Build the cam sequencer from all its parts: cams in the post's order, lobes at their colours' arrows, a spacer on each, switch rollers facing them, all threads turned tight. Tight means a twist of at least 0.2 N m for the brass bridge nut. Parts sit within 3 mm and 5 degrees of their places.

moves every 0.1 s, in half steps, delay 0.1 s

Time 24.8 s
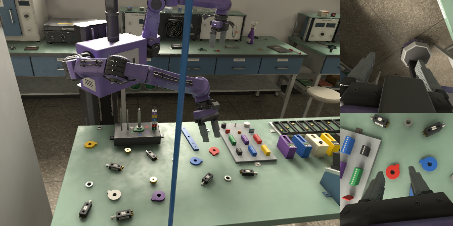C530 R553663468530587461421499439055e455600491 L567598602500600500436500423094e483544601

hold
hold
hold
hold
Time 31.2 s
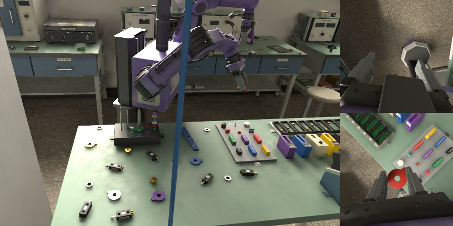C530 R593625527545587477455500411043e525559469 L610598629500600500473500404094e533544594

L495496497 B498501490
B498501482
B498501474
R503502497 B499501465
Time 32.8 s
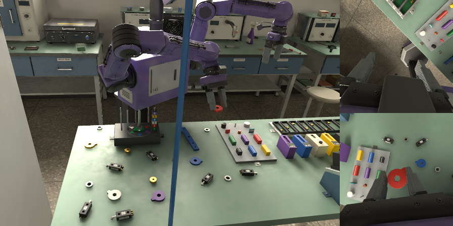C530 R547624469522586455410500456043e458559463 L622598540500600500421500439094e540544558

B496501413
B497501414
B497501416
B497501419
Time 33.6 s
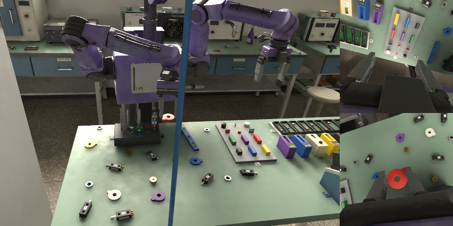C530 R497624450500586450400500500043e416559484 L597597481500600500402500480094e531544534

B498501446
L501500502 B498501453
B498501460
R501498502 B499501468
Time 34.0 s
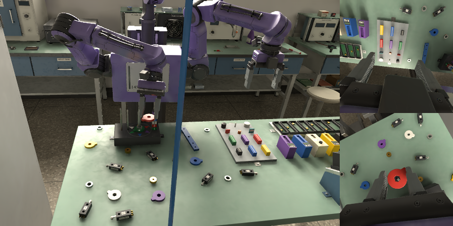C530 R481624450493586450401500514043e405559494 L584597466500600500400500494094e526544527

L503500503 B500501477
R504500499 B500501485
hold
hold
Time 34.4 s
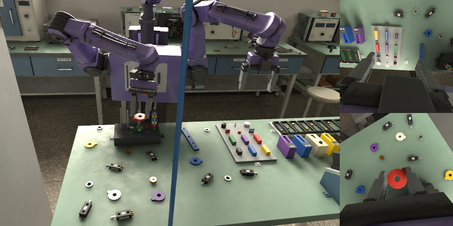C530 R476624449490586451402500519043e402559498 L579598461500600500400500499094e525544525

hold
R498492513 L507496508500500500460 B500500500
R497488527500496500500 L514494517500500500460
R494486545500482500500 L530494537500500500462
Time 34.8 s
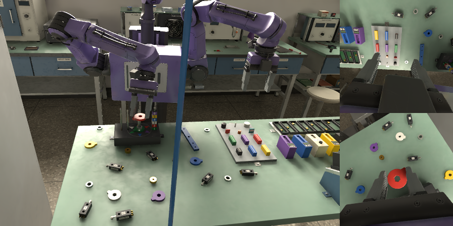C530 R476624451490586451402500519043e402559498 L580597462500600500400500499054e525543526

R495490558500462500500 L545496561503498500500
R496496559500434500500 L561504588507494499500
R495500555500412500500 L569510607513488499500e511492519
R494504548500396500500 L567520619520484501500e497502497
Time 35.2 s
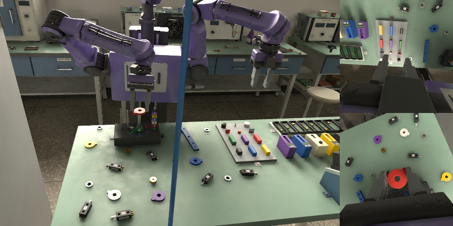C530 R475623459504586450400500491043e391560501 L588597473500600503400500497036e527542529

R496504544500388500500 L561528627525478502500e492506485
R496506541500384500500 L542542630531474502500e487508479
R497506540500384500500 L524552631532472504500e477514467
R497506540500384500500 L494568624534472505500e466518464
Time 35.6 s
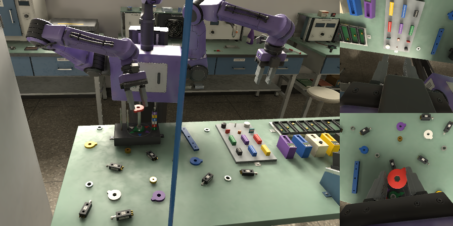C530 R475623466531587461423499436043e375570502 L596603493497599516401500484036e526543527

R496506541500384500500 L468578613535472507500
R496506538500382500500 L439586591533470508500e460516482
R496506538502382499500 L419592571535470509500e473504505
R497506540502382499500 L404596552533470511500e485500513
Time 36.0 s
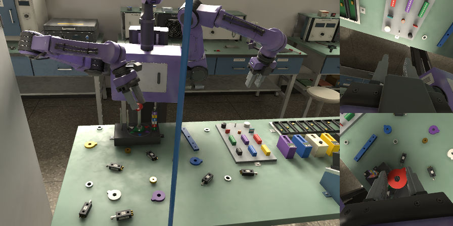C530 R474624472548587487474500404043e367580501 L589615508489594532405500469036e520545524

R497506540502382499500 L397598537533472511500e495498510
R499508541500382500500 L394598521532472512500e502502493
R497508540499380498500 L393600511532472515500
R497510540499382498500 L395604501530472516500
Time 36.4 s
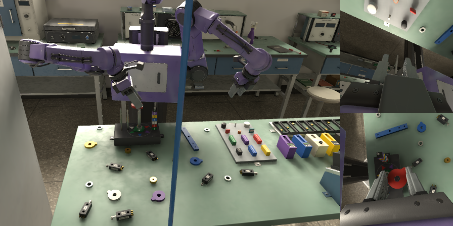C530 R473626478546587517535500406043e369585496 L573631513478586545410500455036e519545524

R497510540502382499500 L398608496529470518500
R497510540502382499500 L406612492526472517500
R497512540500382500500 L413618491523474517500e540540412
R497514542500384500500 L428622491519478515500e545550405
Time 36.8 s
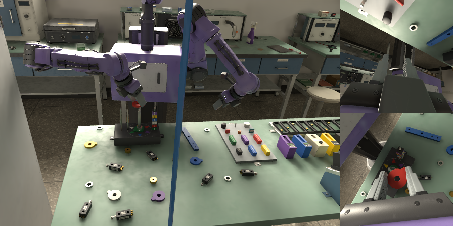C530 R473627484528587541583500444043e378585489 L558648512464576553418501443036e523550513

R497518545500392500500 L444622491513484512500
R497524545500414500500 L462604493508488506500
R496528541500440500500 L478580496503494503500
R497522530 L490548498
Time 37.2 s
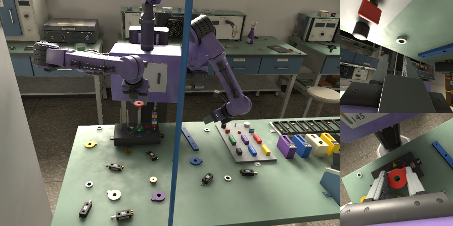C530 R472631491504587549600500491043e388583485 L551665510456570555422501437036e530558500

hold
hold
L500502500
hold
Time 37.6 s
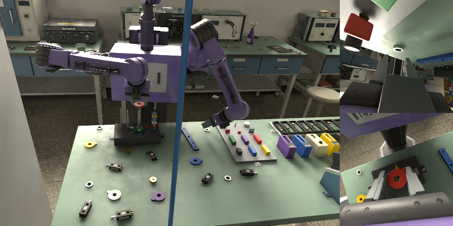C530 R472632493501587550600500497043e389583484 L550668510455571555422500437036e531559498

hold
R500510500502500499500 L500506500
R500520497 L500512500
R500532497 L499518498
R500536497 L499520498
R500540500 L500518500
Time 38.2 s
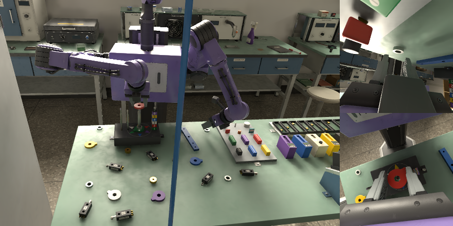C530 R472635492502586550600500497043e389585483 L550669510456571555422500437036e532560497

R500544500 L500516500
R500560500 L500514500
R500578500 L500512500
R500596500
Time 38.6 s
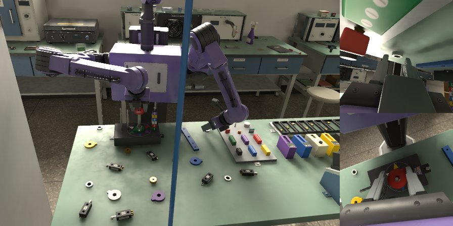C530 R472643492502587550600500497043e389589482 L550672510455571555422500437036e533562495

R500598500
R500580500500500500500
R500554500
hold
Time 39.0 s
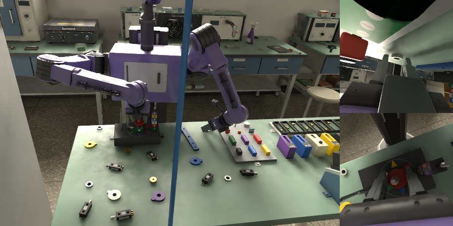C530 R472657492502586551600500497043e390595480 L550673510456571555422500437036e533562495

hold
hold
hold
hold
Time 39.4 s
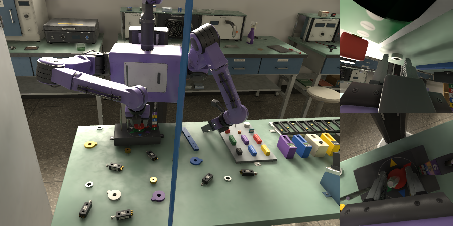C530 R472659492502586550600500497043e390596480 L550673510456571555422500437036e533562495

R500500500500500500510
R500500500500500500509
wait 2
R500496500
R500490500
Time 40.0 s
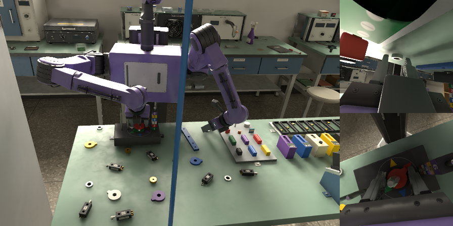C530 R472659492502586550600500497052e390596480 L550673510456571555422500437036e533562495

R500468500
R500438500
R500402500
R500374500
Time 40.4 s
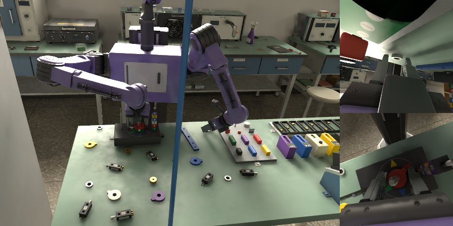C530 R472654492502586550600500497052e390592481 L550673510456571555422500437036e533562495

R497374497
R491400489
R475438469497506500500
R455472436490518501500
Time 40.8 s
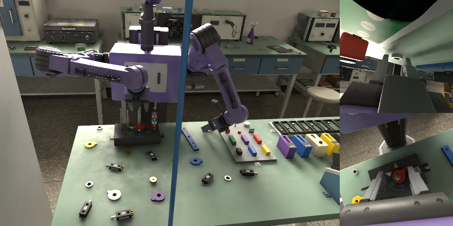C530 R472636491502587550600500497052e388585484 L550673510456571555422500437036e533562495

R431498403480534504500
R413514379470550508500
R404526366462562512500
R400532359459570514500
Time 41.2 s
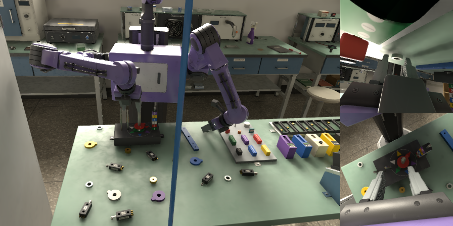C530 R462635477508591540598500479052e379584489 L550673510455571555422500437036e533562495

R399538357458574518500
R399542357459574523500
R399546357461572526500
R400550359466568527500
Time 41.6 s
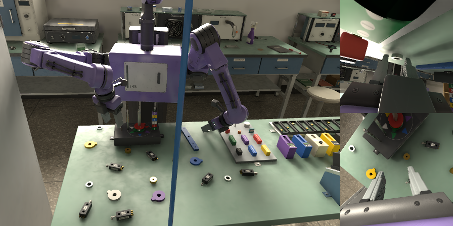C530 R447641455510598516583501444052e371585494 L550673510455571555422500437036e533562495

R412552375473554524500
R430550402482536516500
R453540434489520509500
R474526464
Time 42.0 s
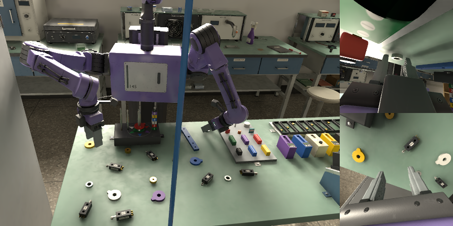C530 R434648437502600501564500424052e372587493 L550673510456571555422500437036e533562495

hold
hold
hold
hold
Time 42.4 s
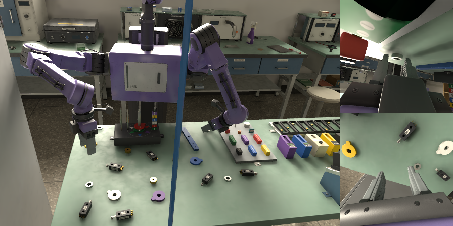C530 R432651434500600500562499422052e372587492 L550673510456571555422500437036e533562495

L500500500500500500464
hold
hold
hold
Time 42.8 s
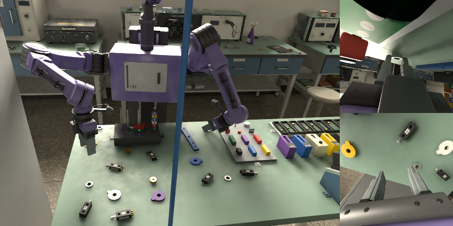C530 R432651434500600499562499422052e372587492 L550673510456571555422500437024e533562495

L500498500
L500492500
L499472493e486486515
L500444482e479472531
L501414462e476460545
L503390436e481454554
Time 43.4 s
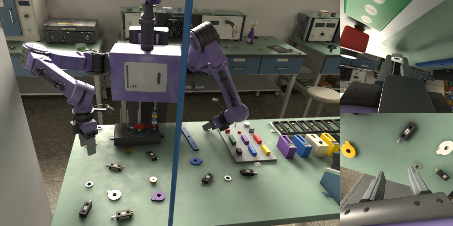C530 R432651434500600500562500422052e372587492 L550668509456571555422500437024e530559499

L505392427e490462549
L505414429e499476533
L503444449
L502472469
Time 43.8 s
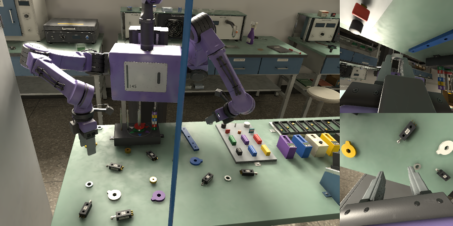C530 R432651434500600499562499422052e372587492 L551653498456571555422500437024e529554505

hold
hold
hold
hold
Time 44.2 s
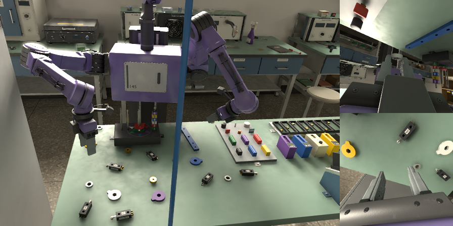C530 R432651434500600499562499422052e372587492 L551650496455571555422500437024e529553505

Le518494505
Le550482520
Le580472537
Le602472547
Le611478551
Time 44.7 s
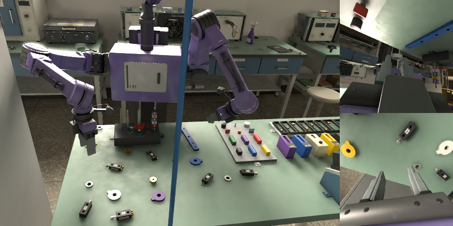C530 R432651434500600500562499422052e372587492 L551651496455571555422500437024e539550509

Le615486553
Le617496555
R500500500500500500503 L499498498e615506553
R502496499 L494490500e589506547
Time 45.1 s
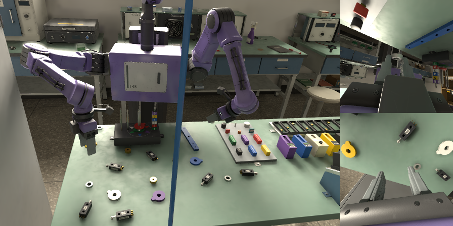C530 R432651434500600500562499422053e372587492 L551651496455571555422500437024e556548518

R506492495 L489476499e548498540
R514494485 L462458499e505486536
R522498473 L426444498e473476536
R534508460500508500500 L390438495
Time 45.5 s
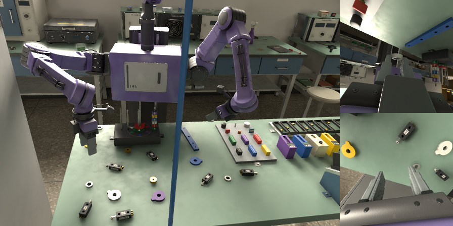C530 R433650433500600500562500422055e374587491 L548647495456571554422500437024e561547524

R546516446500518500500 L363440495501500502500
R557526437500532500500 L347446495
R564534431500544500500 L342454495e468488512
R566540427500554500500 L336460495e486496502
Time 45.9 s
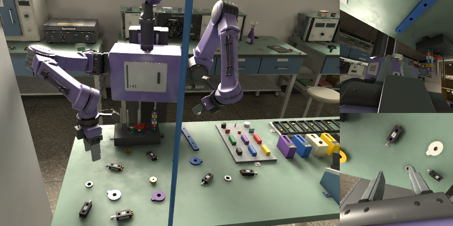C530 R440652425500600500554500416055e384589484 L528638494456571555422501437024e553543528

R567544425500558500500 L334466496501500502500e482500489
R566550427500562500500 L332470496e466500479
R564554428497562500500 L329474495500500503500e447502472
R558558433497556500500 L326478495e434504467
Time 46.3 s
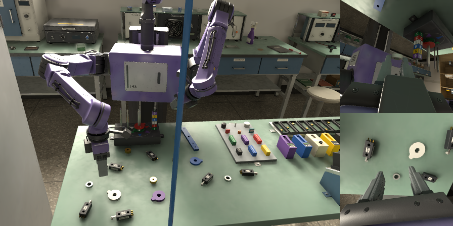C530 R450659414500600501527501404055e400595477 L503633493457571555422501438024e548543526

R554558440497546500500 L326484495e426508461
R543552455499532498500 L347494495e429510461
R529542469 L380504496e440512465
R515530484 L419508499
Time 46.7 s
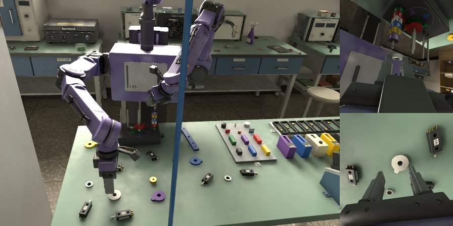C530 R458668405500600501503501400055e414603474 L478630492457571555421501438024e537544520

R506516492498504501500
hold
L494502500
hold
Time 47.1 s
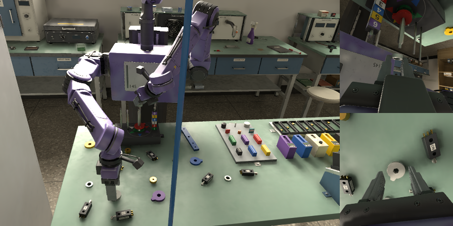C530 R459670403500600500501500400055e416605474 L471631492456571555422500438024e535545519

hold
hold
hold
R501506502 L500510500
R501512502499498498500 L499522498502502499500
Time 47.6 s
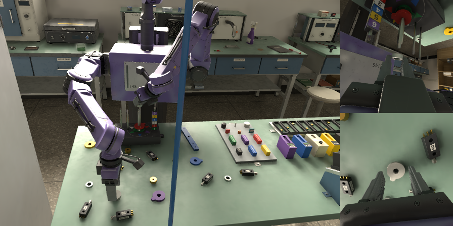C530 R459670403500600500501500400055e416605474 L471632492456571555422500438024e535545518

R501518502 L499532498
R500520500 L499536498
R500518500 L499536498
R500514500 L500540500
